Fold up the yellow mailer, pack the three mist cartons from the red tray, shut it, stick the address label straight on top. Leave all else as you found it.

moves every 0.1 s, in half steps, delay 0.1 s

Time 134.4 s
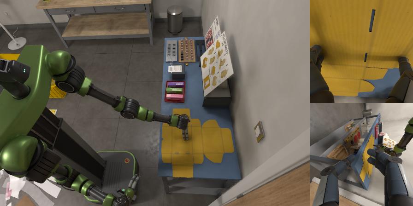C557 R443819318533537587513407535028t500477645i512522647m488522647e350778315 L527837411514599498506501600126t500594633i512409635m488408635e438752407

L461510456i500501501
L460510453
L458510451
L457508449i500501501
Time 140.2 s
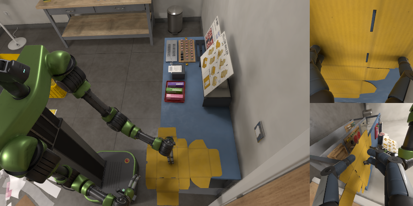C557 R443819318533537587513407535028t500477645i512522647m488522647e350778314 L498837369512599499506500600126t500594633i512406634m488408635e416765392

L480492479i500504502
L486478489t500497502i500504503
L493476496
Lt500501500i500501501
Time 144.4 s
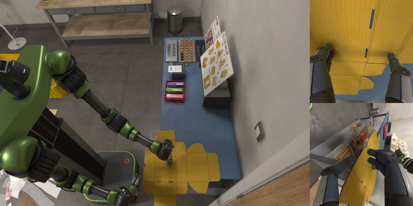C557 R444833323531545584516411542028t500477645i512522647m488522647e349778312 L496833364512599501505498600126t500575645i512424646m488425646e415765390

R527518525 L498518501
R539504528502500500500 Li500502501
R541496528 L498516500
R532476520 Li500503502
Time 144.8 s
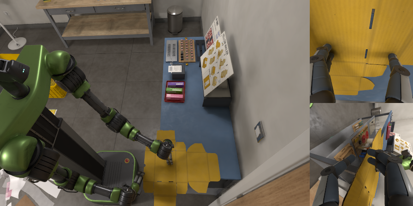C557 R448838327531547583516412544028t500477645i512522647m488522647e352779310 L496834364512599499505500600126t500576645i512423645m488425646e415765390

R518454510 Li500504502
R512438501502500499500
R513434499505500497500 Li500504502
R525436498507500497500
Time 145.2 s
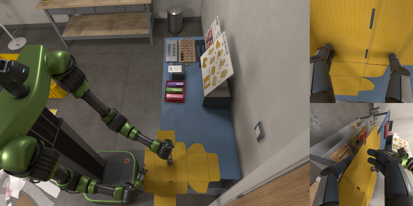C557 R452832330531546583517411543029t500476646i512522647m488522647e355779309 L496834364512599499505501600126t500576645i512424646m488425646e415765390

R538440497507500497500 Li500505502
R550446497507500497500t500505499
R556452497t500506499 Li500506502
R564462499t500507499
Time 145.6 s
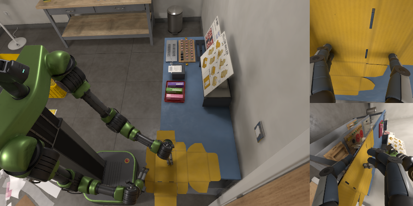C557 R457822329531543585516410540032t500473646i512522647m488522647e358780308 L497834364512599499505501600126t500576645i512424646m488425646e416765390

R568474498t500506499 Lt500498500
R572488499t500506499 Li500507503
R572500499
R570514498 Lt500498501i500508503
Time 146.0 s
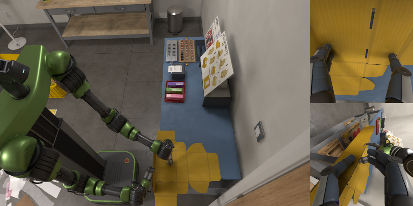C557 R467818328531542585515409539029t500476646i512522647m488522647e368780306 L497834364512599499504501600126t500576644i512424645m488425646e416765390

R564524499t500504499
R554530498t500502499
R541532500t500500499 Li500509504
R527524500t500498500 Lt500498502
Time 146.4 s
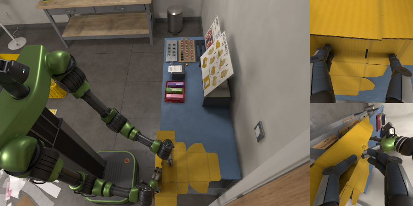C557 R478820328531541586515409538023t500482644i512522647m488522647e379779304 L497834364512599499504501600126t500576645i512424645m488425646e416765390

R516514500500502498500t500494502 Lt500497502i500510504
Rt500490504
Rt500488504
Rt500486505 Li500511504
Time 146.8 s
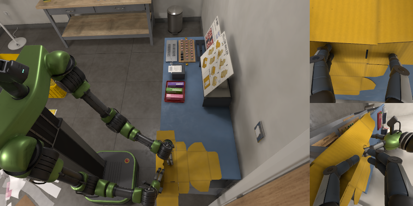C557 R481823328532541586515409538018t500487642i512522647m488522647e382779303 L497834364513599499504501600126t500577645i512424646m488425646e416764390

Rt500484505
R500500502t500474504i500507500m500507500 Lt500496501
R489490502t500462502i500516500m500516500 Li500512504
R473478502t500451500i500523500m500523500
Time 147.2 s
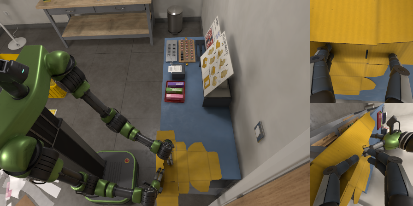C557 R481822328532541586515409538022t500484643i512523647m488523647e382779303 L497834364513599499504500600126t500576645i512424646m488425646e416764390

R456472502t500445496i500521500m500521500 Li500513505
R444470501t500452493 Li500514505
R436476501t500464492
R432486502 Li500515505
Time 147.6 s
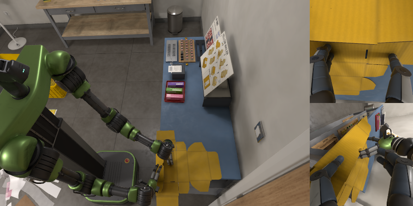C557 R475817328532541585515409538089t500441644i512547647m488547647e376780304 L497834364513599499504501600126t500576645i512423645m488425646e416764390

R432492502t500501500 Lt500496502
R437500504t500521506 Li500515505
R450504503t500525507 Li500515505
R460512497t500520505 Li500516505
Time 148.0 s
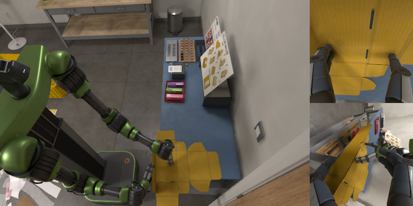C557 R464815328532541585515409538102t500429641i512549647m488549647e365780306 L497834364513599499504501600126t500576645i512424646m488425646e416765390

R462522485502502499500t500510502
R462530477507502497500
R462534470509504498500t500502500 Li500516506
R462532468509504498500 Li500517506
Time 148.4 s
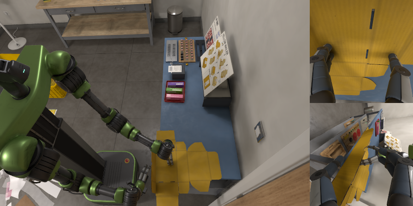C557 R458818326533540586515408537083t500448646i512549647m488549647e359780308 L497834364513599499504501600126t500576645i512424646m488425646e416765390

R467530465507504497500
R477524460505504497500
R491514453
R500506447
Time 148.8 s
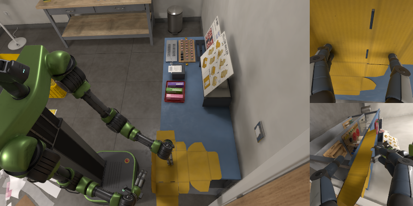C557 R452823320536535587514406532082t500449646i512549647m488549647e356779311 L497834364513599499504501600126t500576645i512424646m488425646e416765390

R505500444 Lt500495502i500518505
R505500452
hold
R501500488 Li500518506
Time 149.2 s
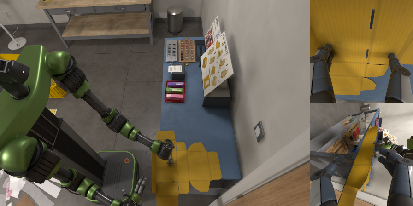C557 R453824311536534587514406531082t500449646i512549647m488549647e360780310 L497834364513599499504501600126t500576645i512425646m488425646e416765390

Li500518506
hold
Li500519506
hold
Lt500496502
R501500502
R501500504
hold
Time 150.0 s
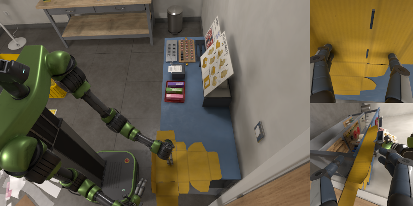C557 R453824310536535587514406532082t500449646i512549647m488549647e361780310 L497834364513599499504501600126t500575645i512425646m488425646e416765390

Li500519506
hold
Li500520505
hold
R504498501
R518494494500498500500 Li500520506
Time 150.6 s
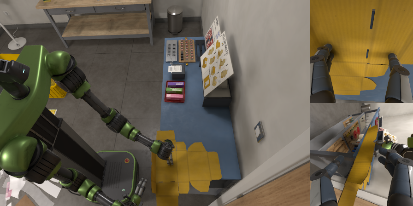C557 R453824310536535587514406532082t500449646i512549647m488549647e361780309 L497834363513599499504501600126t500576645i512425646m488425646e416764390

R532490485500496500500 Lt500496501
R544486480500494500500
R550486479500494500500
R554486482500492500500
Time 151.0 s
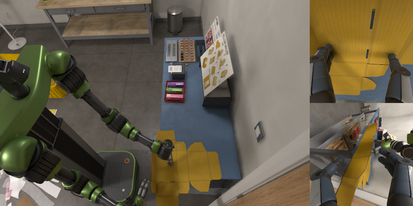C557 R458823307534534587513406532082t500449646i512549647m488549647e365780307 L497834363513599499504501600126t500575645i512425646m488425646e416764390

R559484487500492500500
R563484492500492500500 Li500521506
R566486499500490500500
R566488509498484500500 Li500521507
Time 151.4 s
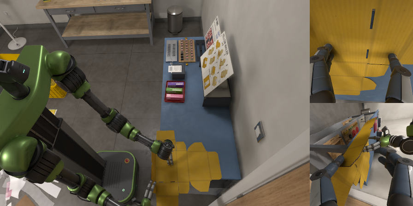C557 R468820305530534589512406532082t500449646i512549647m488549647e376779301 L497834363513599499504501600126t500575645i512425646m488425646e416765390

R563488521498480500500
R555488536498478500500
R544488548500476500500
R534488557500476500500 Lt500497502
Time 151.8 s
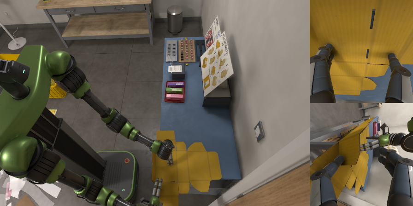C557 R478818309520535592508406534082t500449646i512549647m488549647e388777297 L497834363513599498504501600126t500575645i512426647m488425646e416765390

R522490563500478500500
R509492566500480500500
R494496567500482498500 Li500520505
R479502563500484498500 Lt500497501
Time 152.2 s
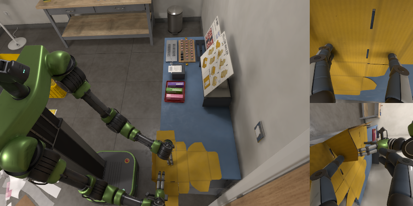C557 R482817319508535593504406534083t500449646i512549647m488549647e395775297 L497834363513599498504501600126t500575646i512426647m488425646e416765390

R466506558500486500500
R457512551500486500500
R454512547500488500500
R465510533
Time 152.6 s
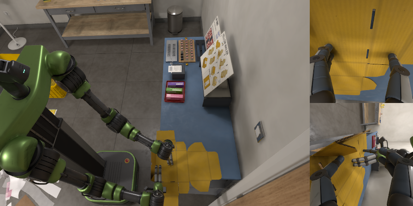C557 R476818328500535594500406535083t500449646i512549647m488549647e393776300 L497834363513599499504501600126t500575645i512426646m488425646e416765390

R485504513
R511494478500506500500 Lt500498501
R533484446500514500500
R545478422500522500500t500501500
